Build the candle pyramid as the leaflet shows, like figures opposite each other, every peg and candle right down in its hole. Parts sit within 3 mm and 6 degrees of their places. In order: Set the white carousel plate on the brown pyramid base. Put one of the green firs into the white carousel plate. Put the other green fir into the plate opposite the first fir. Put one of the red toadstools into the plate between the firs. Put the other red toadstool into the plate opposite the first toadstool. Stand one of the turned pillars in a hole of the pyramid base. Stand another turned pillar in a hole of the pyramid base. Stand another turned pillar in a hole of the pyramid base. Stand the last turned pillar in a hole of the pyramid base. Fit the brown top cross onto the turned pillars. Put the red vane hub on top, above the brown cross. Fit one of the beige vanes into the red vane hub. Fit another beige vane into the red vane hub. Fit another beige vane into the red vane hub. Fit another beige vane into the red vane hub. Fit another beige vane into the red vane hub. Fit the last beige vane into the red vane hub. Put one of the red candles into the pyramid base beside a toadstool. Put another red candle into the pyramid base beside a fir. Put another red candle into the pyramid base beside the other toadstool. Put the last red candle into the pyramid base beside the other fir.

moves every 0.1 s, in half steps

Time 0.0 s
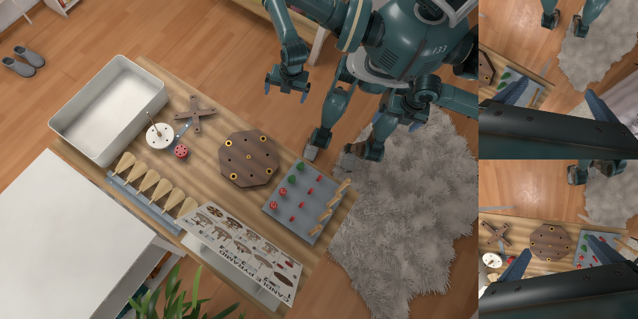C569 R532738396500600501596500471110e519688470 L619741370500600500596500472110e691701351

R500500500500500500460 L500500500500500500460
R506502499497502490460 L512502491502492501460
R512504497492508477460 L528504479504480501460
R521504495485512459460 L552508463506464502460
R528502493482516447460 L574512453509448502460
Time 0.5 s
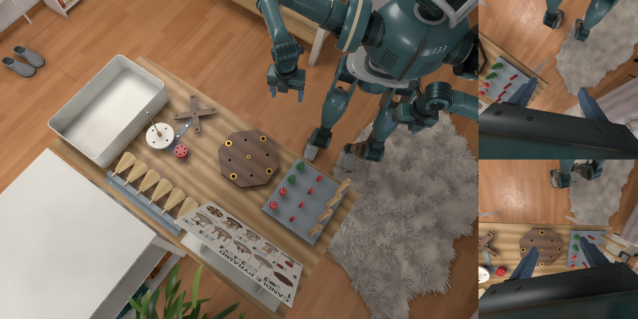C569 R535738396521598493592478466075e517695472 L627743364498600503600502490076e698702350

R530498490479516440460 L588516451512440501465
R531492485481516439460 L595518455513436502500
R530488482481516439468 L594520463513434502500
R527482480482514437500 L591522470513432502500e606520531
R524478478482512437500 L579520481513434502500e593514536
